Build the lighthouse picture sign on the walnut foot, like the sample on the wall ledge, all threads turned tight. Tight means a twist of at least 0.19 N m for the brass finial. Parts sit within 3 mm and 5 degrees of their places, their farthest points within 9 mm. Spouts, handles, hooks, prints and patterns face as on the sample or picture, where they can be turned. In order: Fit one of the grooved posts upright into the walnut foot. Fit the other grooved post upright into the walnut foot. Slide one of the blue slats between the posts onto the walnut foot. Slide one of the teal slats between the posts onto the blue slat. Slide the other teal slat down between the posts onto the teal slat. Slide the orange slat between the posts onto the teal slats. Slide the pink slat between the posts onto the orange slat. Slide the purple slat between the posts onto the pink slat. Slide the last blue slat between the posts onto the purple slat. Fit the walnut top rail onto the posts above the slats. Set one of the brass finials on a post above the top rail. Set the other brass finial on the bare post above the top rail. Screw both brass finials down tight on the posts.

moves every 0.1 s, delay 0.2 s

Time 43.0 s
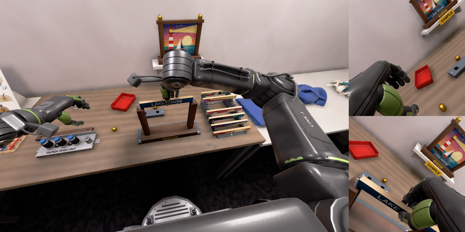C548 R495582345499600508479492597007t515534624i522556626m503556625r488557621l472553609e575555324 L414585330503590543494543410048t514485624i520422626m504421625r488421622l472419609e370556223

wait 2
R501499499
hold
R501501499
R500503498500500498500
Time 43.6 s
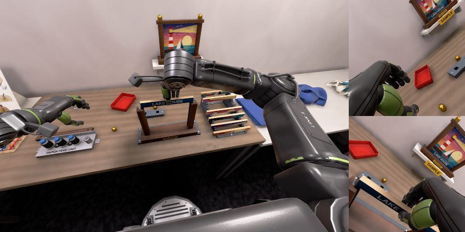C548 R495582345499600508479492597007t515534624i522556626m504557626r487558621l473552609e576555324 L414585330503590543494543410048t514485624i520422626m504421625r488421622l472419609e369556223

R500505498
R500507499
R501507499
hold
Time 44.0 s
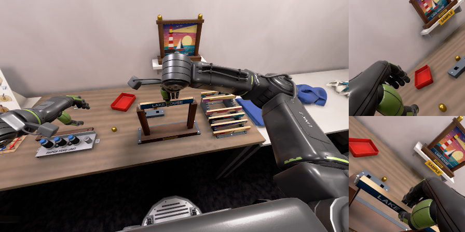C548 R495584345501600508479493598007t515534624i522556626m504556625r487558621l473552609e575555324 L414585330503590543494543410048t514485624i520422626m504421625r488421622l472419609e370556223

hold
hold
R501509499
R501520499500500499500
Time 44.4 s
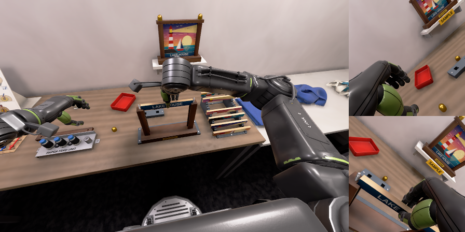C548 R495585345501600508479493597007t515534624i522556626m504556626r487558621l473552609e575557324 L414585330503590543494543410048t514485624i520422626m504421625r488421622l472419609e369556223

R502531500
R501538500501500500500
R501544499e503521497
R501545499
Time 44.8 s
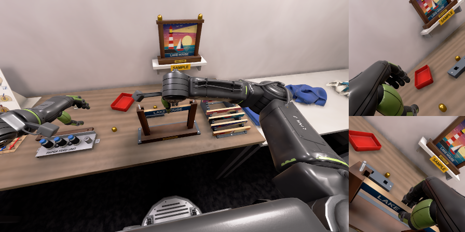C548 R495596345502600508479493598007t515534625i522556626m504556626r487558621l473552609e575561324 L414585330503590543494543410048t514485624i520422626m504421625r488421622l472419609e370556223

R501545499
R501544499501500499500
R502536499
R501527499
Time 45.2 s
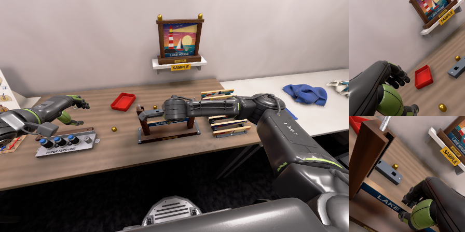C548 R495616345503600509479492598007t515534624i522556626m504556626r487558621l473552609e577571322 L414585330503590543494543410048t514485624i520422626m504421625r488421622l472419609e369556223

R501519500e500507498
R501512499t501511497i499492498m500497499
R501506499t500504499i500497499m500499499
Rt500499500i500501500m500501500r500501500l500501500
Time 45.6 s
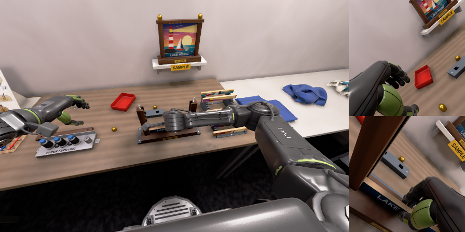C548 R495627345503600509479492597007t515534625i522556626m504556626r487558621l473552609e577578320 L414585330503590543494543410048t514485624i520422626m504421625r488421622l472419609e369556223

R501490500t500497500i500503500m500503500r500504500l500504500
R501478500t500495500i500505500m500505500r500506500l500506500
R501464499t500495500i500508500m500507500r500506500l500509500
R501454499t500498500i500506500l499511500e498476506
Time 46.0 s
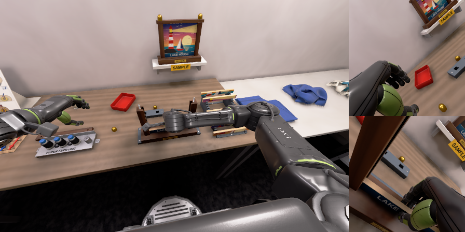C548 R495626345503600509479491597012t515531625i522558626m504558626r487560621l473554609e577578320 L414585330503590543494543410048t514485624i520422626m504421625r488421622l472419609e369556223

R501448499m500503500l500508500e497472506
R501446499t500501500l500505500e498470506
R502447499l500502500
R505448500t500501500
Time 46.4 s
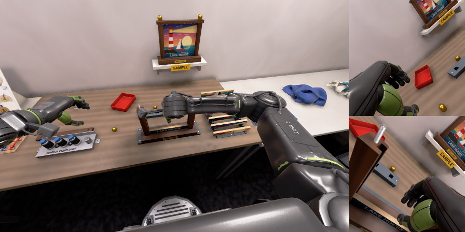C548 R495606345503600509479491597022t515528625i522565626m504565626r487565621l473566609e576569323 L414585330503590543494543410048t514485624i520422626m504421625r488421622l472419609e369556223

R512448502501501501500
R521452504502501501500
R533462506504500502500
R544473508505500502500e543490484
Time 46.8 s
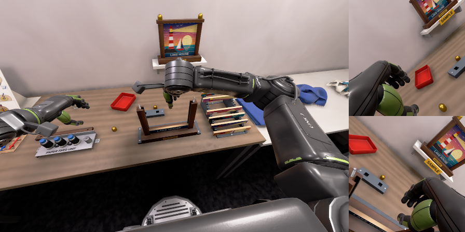C548 R499583346503599510480490597021t515529625i522565626m504565626r487565621l473567609e577557324 L414584330503590543494543410048t514485624i520422626m504421625r488421622l472419609e370556223

R550485509506500502500
R552493509506500503500
R552498510506500503500
R552500510506501502500
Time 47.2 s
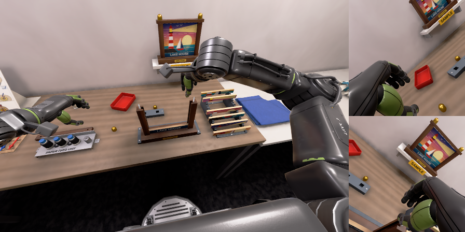C548 R517573350499598518480482596021t515529625i522565626m504565626r487565621l473567609e594552317 L414584330503590543494543410048t514485624i520422626m504421625r488421622l472419609e369556223

R552504510506501502500
R551507510506500502500e542505453
R549514510505500502500
R547521510504500502500
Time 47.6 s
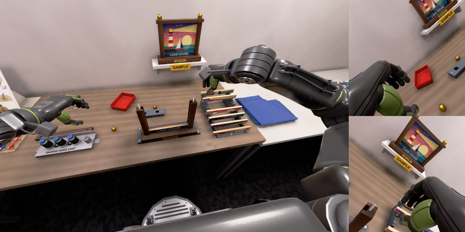C548 R539574356496596527482473594021t515529625i522565626m504565626r487565621l473567609e615557301 L414584330503590543494543410048t514485624i520422626m504421625r488421622l472419609e369556223

R543529508503500501500
R538534507502501501500
R532539507
R528542506
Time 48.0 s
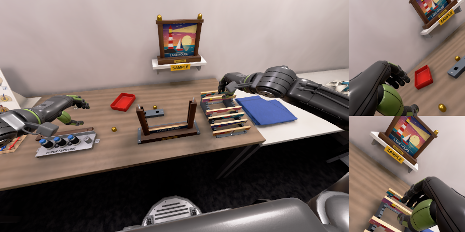C548 R559585361494594532482467593021t515529625i522565626m504565626r487565621l473567609e628559281 L413585330503590543494543410048t514485624i520422626m504421625r488421622l472419609e369556223

R527544506
R526544506
R522541504
R518536503501500500500
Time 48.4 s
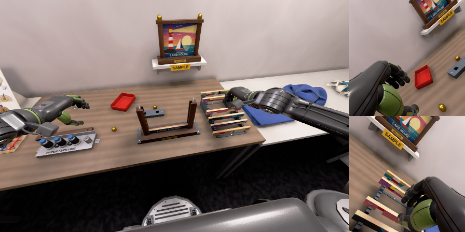C548 R571604364493594533483467593021t515529625i522565626m504565626r487565621l473567609e632560271 L413585330503590543494543410048t514485624i520422626m504421625r488421622l472419609e369556223

R510527502
R503518500
R500508499
hold
